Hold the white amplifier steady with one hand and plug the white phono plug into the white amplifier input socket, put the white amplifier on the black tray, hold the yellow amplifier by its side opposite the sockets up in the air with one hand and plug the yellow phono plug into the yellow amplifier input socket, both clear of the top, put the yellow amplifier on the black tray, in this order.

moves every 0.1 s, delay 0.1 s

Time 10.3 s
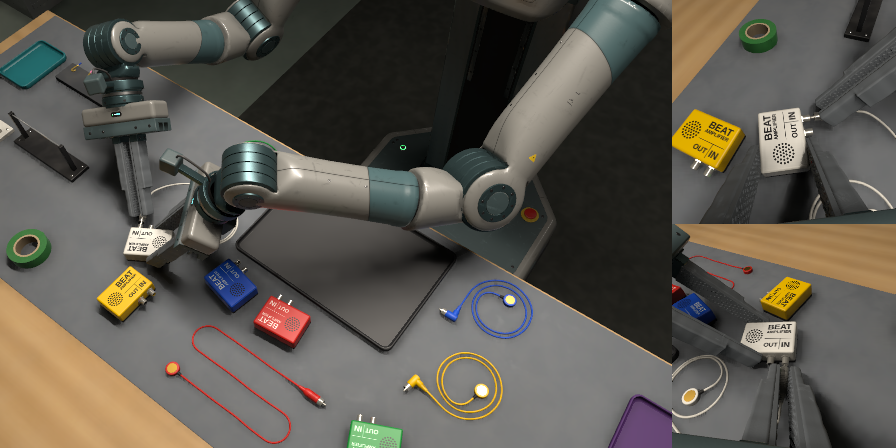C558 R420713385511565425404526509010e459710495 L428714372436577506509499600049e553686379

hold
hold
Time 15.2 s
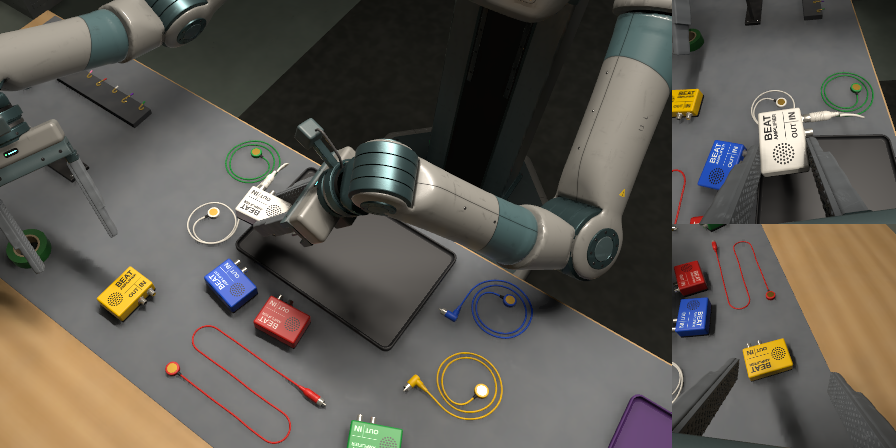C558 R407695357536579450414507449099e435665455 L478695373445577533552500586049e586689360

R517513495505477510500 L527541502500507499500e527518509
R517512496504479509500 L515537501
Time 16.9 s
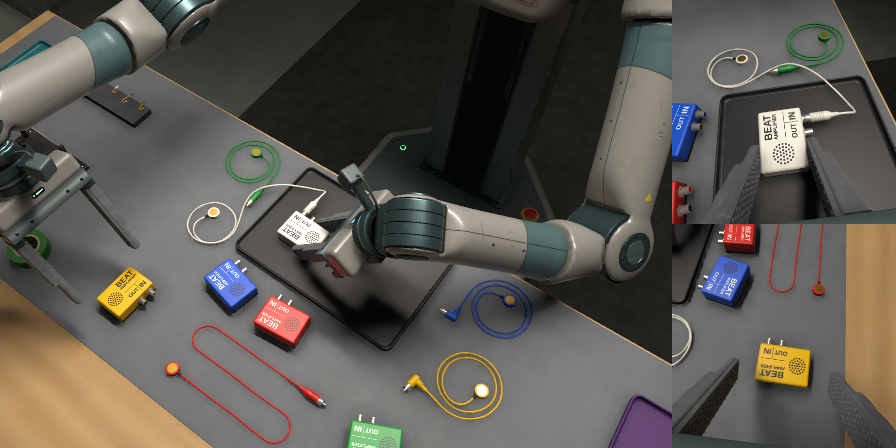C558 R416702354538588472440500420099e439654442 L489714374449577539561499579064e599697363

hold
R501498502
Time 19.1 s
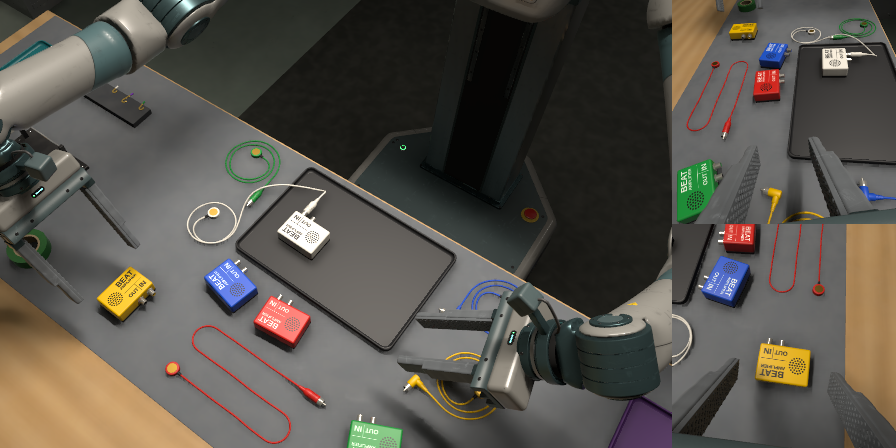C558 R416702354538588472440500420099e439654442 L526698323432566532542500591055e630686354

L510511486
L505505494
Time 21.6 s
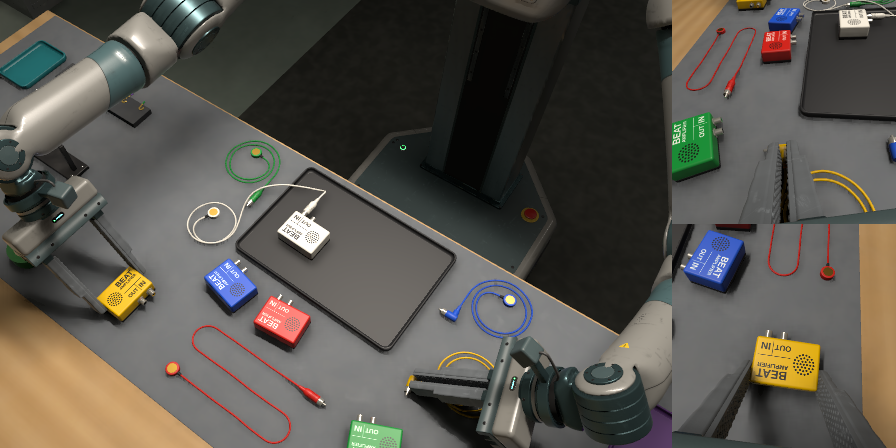C558 R417715353538588472440500420069e442658441 L527715317430564530539500592007e631691358

R501499502500500500490
hold
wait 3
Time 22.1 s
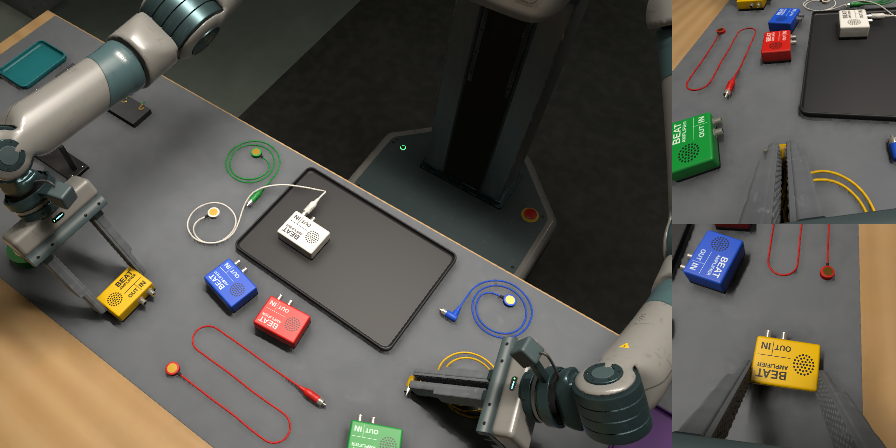C558 R417715353538588472440500420069e442658441 L527715317430564530539500592007e631691358

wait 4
L500495501
L501490501
R501495502 L501480501
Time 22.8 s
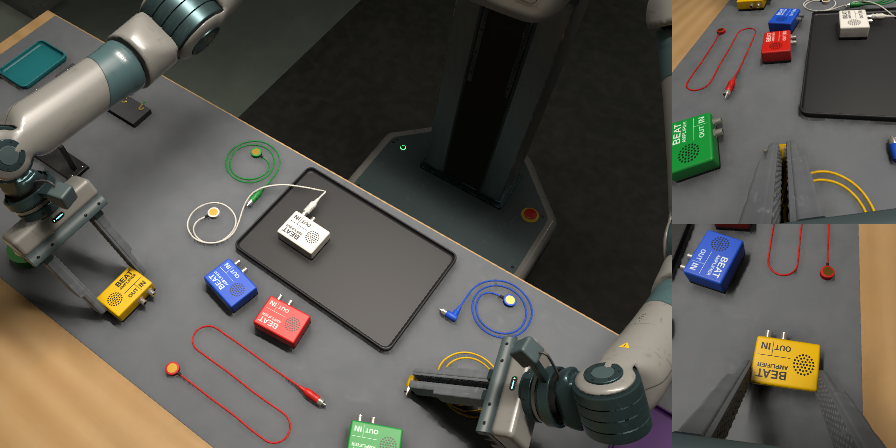C558 R417715353538588472440500420069e442658441 L527715317430564530539500592007e631691358

R501490502 L501472500498501500500e496492492
R503479502 L502469500496504499500
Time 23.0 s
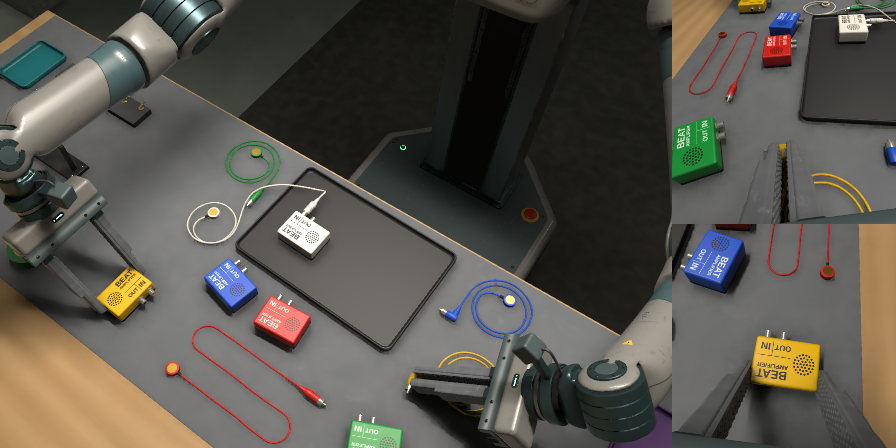C558 R417715353538588472440500420069e442658441 L527712317430564530539500592007e631690357

R505470500 L504470499493506498500
R514464496499500499500 L506477498489510496500
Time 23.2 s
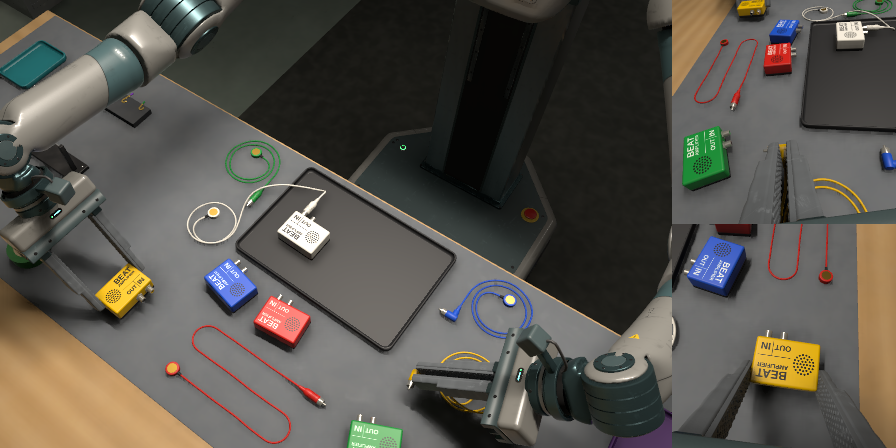C558 R417712353537588472440500420069e442658442 L527707317431566530541502591007e631689356

R524461491498500499500 L508484496486513495500
R539463485498500498500 L509490495483515494500
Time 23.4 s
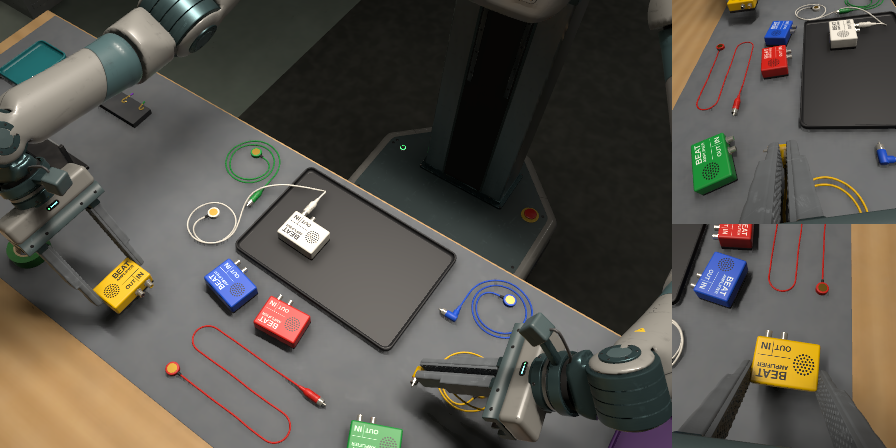C558 R419706352538588472440500420069e441658442 L528703316434569529546507588007e631686353

R550467480497501498500e511509492 L510493494482515493500
R559472477497501497500 L510494494482515493500
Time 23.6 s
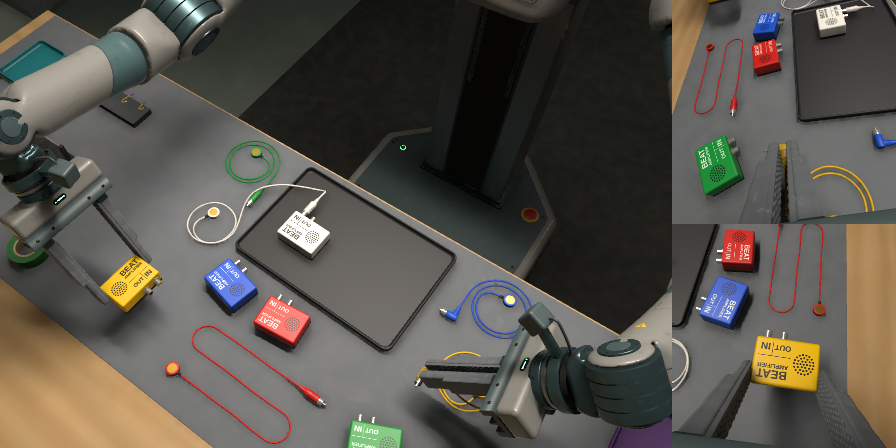C558 R426700349538588470440499420069e442659442 L530702315439574528554514583007e630682351

R563475475496501497500 L510494494482516493500
R565481474496500497500 L510494493481516493500
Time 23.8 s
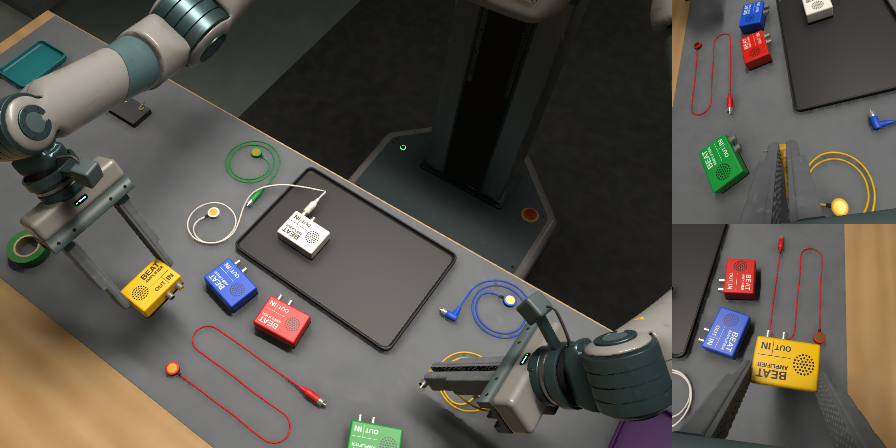C558 R435695345538587469439498421069e444661440 L531701314444579525561520576007e630679349

R567487473496500497500 L510494493481516493500
R567492472496501497500 L510493492481516494500
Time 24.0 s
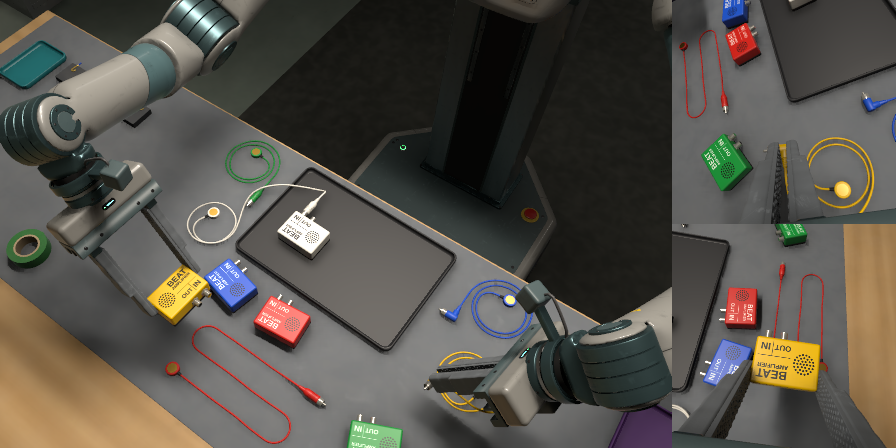C558 R446693340540586467439497421069e448664438 L533700312449584521569525568007e630677347

R568495472496501497500 L510493493481516494500
R568497472496501497500 L509493493481516493500
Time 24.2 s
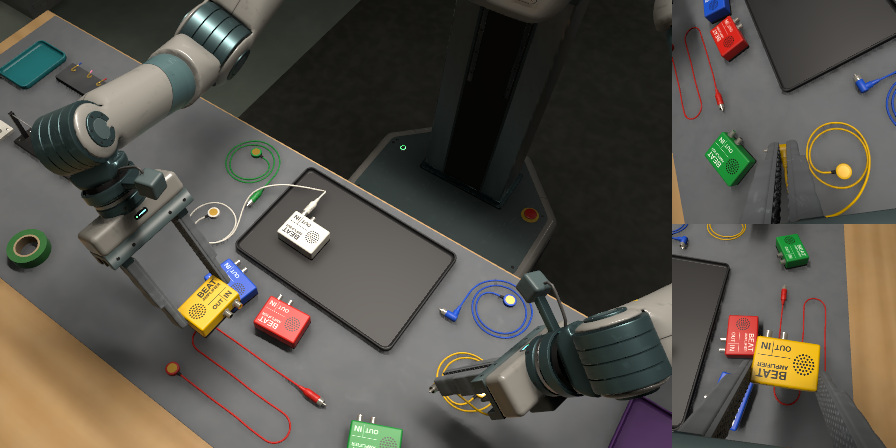C558 R457692336541584465438497421069e453667435 L535699311454587516576529558007e630674345

R568497472496501497500 L509493493481516493500
R568498472496501497500e533507481 L509492492482516493500
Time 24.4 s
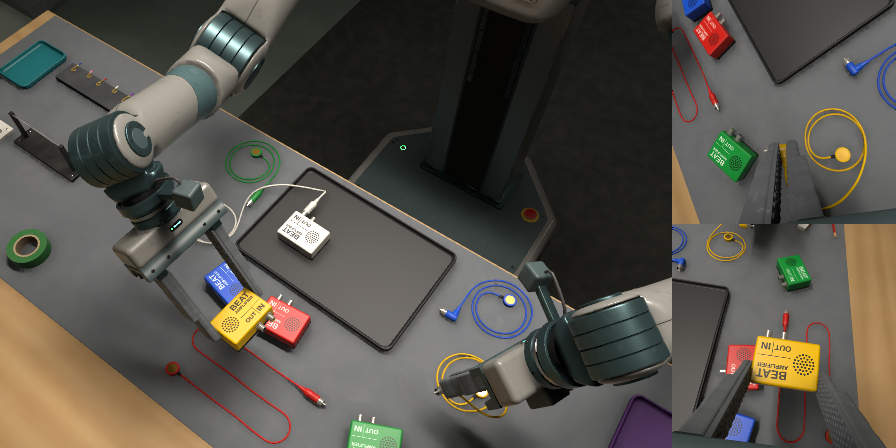C558 R469691331542583463438496422069e458669432 L536698310459591510582532547007e631672344

R568497472496501497500 L509492493482516493500e500491496
R568498472496501497500 L509492492482516493500
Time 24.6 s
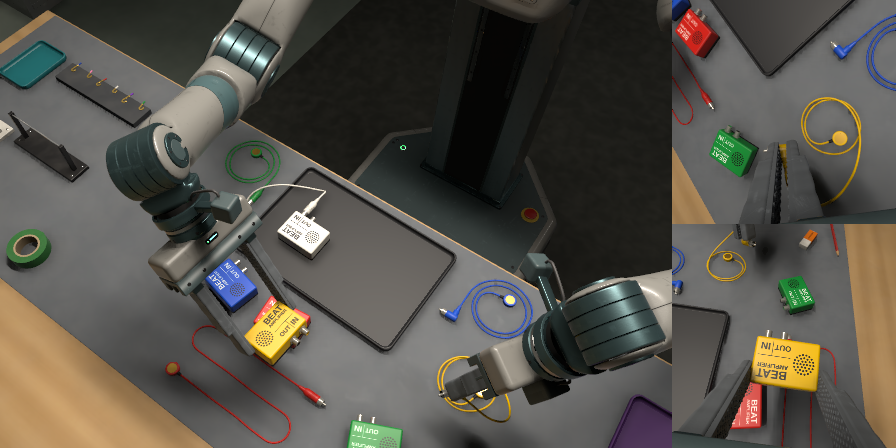C558 R483691324543581460437495422069e467671428 L538697308464593503588533533007e631668343

R568499472496501497500 L509492492481516493500
R568500472496501497500 L509492492481516494500
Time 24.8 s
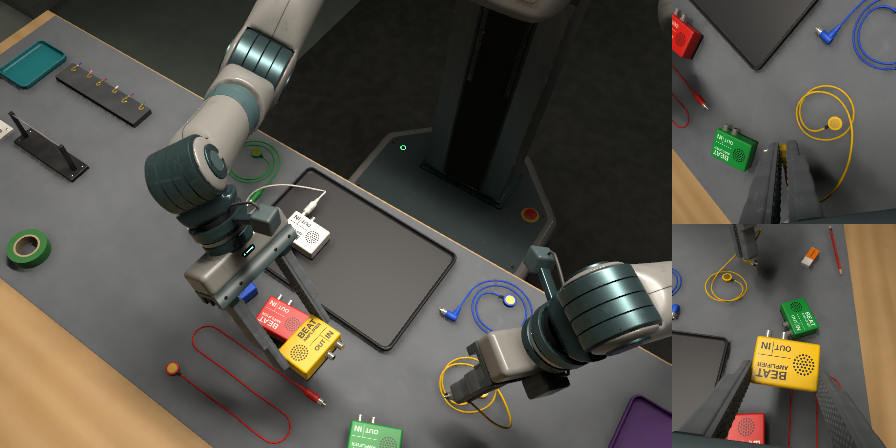C558 R491691321544580459437495423069e470672426 L539696306467594498591533524007e631668342

R567500472496501497500 L509492492481516494500
R562500475496501498500 L508491492482516494500
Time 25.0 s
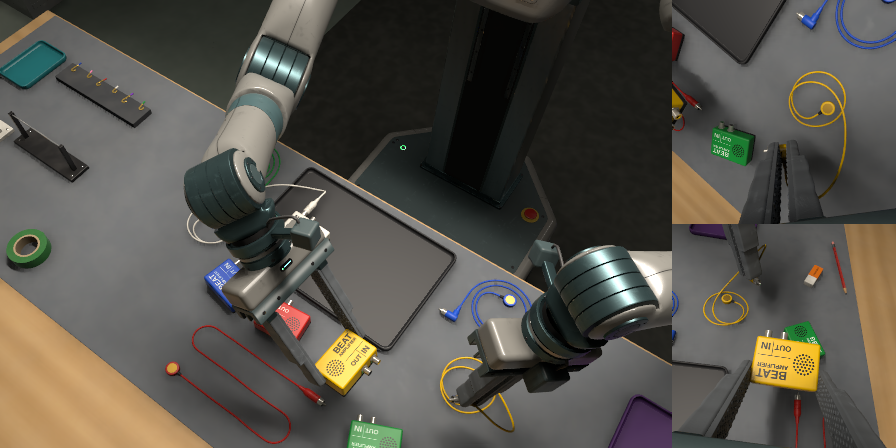C558 R502692316545579457436495423069e476673423 L541695305470595490594531512007e633666342

R556500478496501498500 L507491492482515493500
R543500483 L507490492481516493500
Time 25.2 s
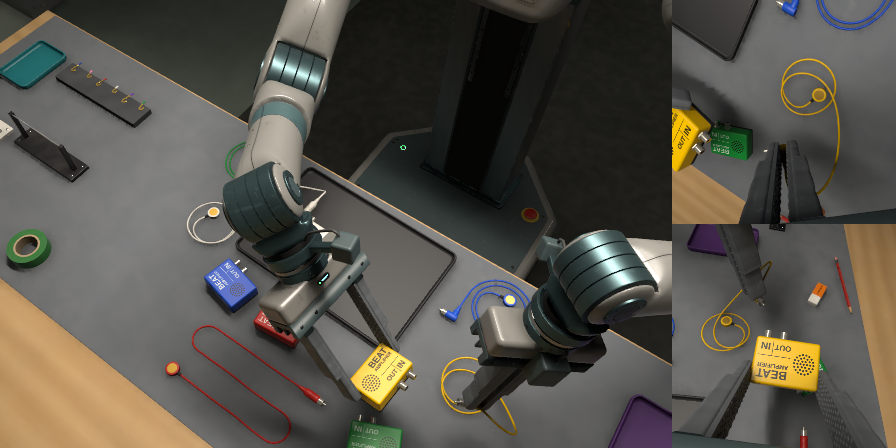C558 R515692310545577455436493424069e486673419 L543694303472594481596528497007e635664341

R530499488 L507490492481516493500
R516499494498500499500 L507490492481516494500
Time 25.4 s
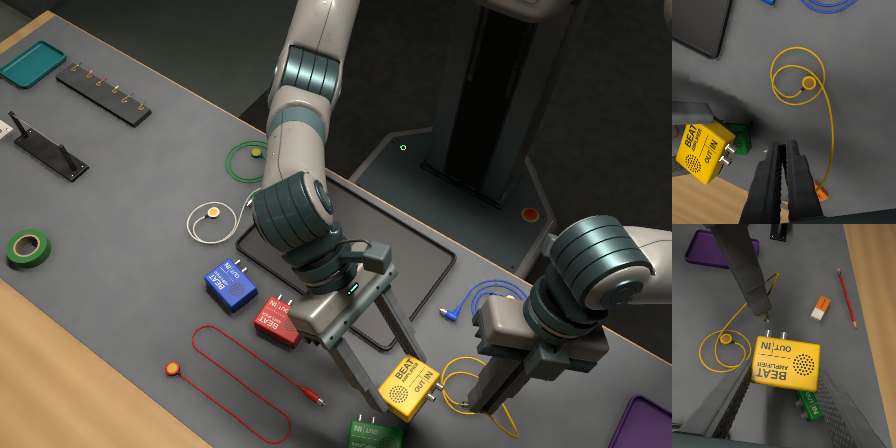C558 R521692307546576454435493424069e490673418 L544692301474593473596523486007e637662341

L507490492482516494500
R502499501 L507490492482516494500
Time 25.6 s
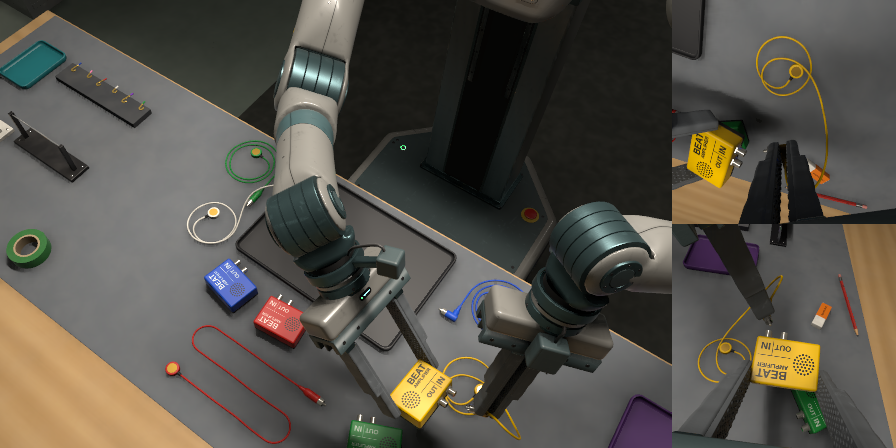C558 R523692307546576454435493424069e491673417 L545691300474590466595517475007e639661341

L507490492481516493500
L507490492481516493500
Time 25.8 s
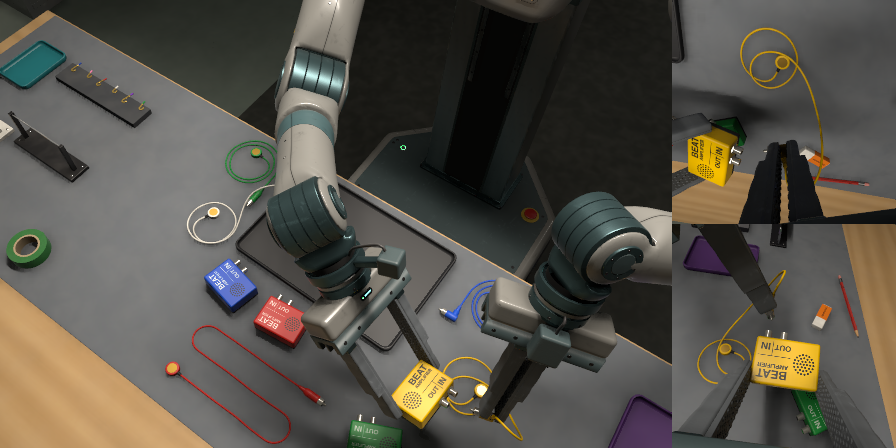C558 R523692307546575453435493424069e491673417 L546690298474588461594512467007e640660341

L507490492481516493500
L506489493481516494500
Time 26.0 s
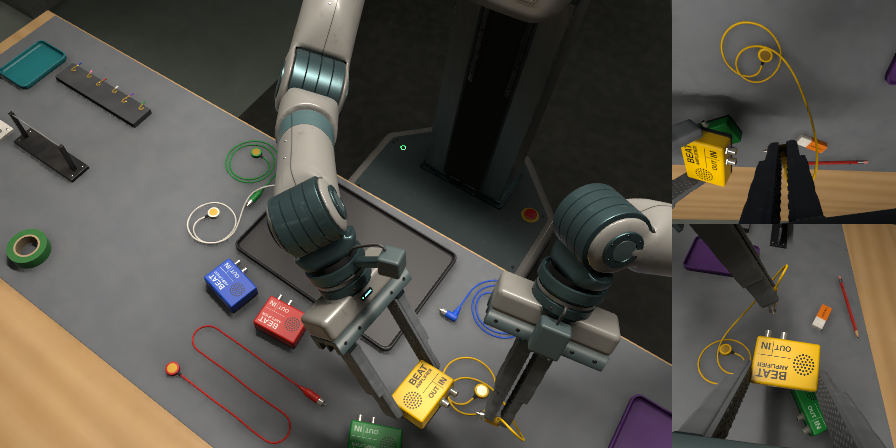C558 R523692307546575453436493424069e491673417 L547688297474585453590504457007e643659341

L506489493482515494500
L504490495483515494500
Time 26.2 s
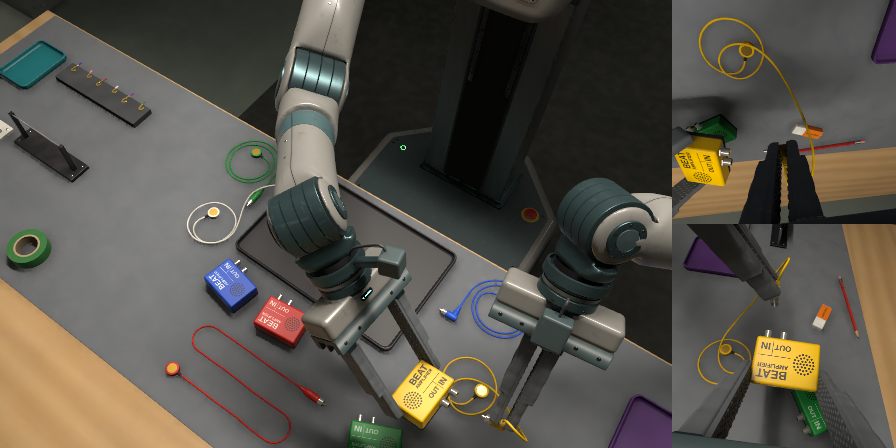C558 R523692307546575453436493424069e491673417 L548686295472579446585494447007e648657342

L501491497484514494500
L495494503487511496500
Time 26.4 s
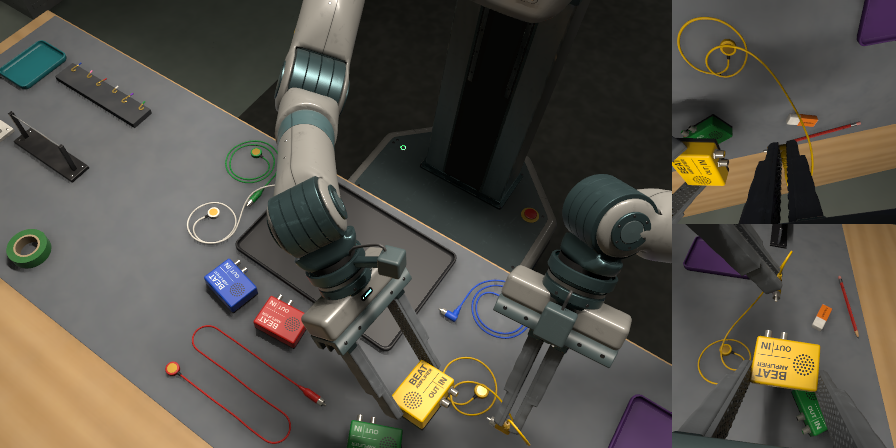C558 R523692307546575453436493424069e491673417 L549685294470576442581488443007e650657342

L490497508490508497500e498507502
L485500512e489511500
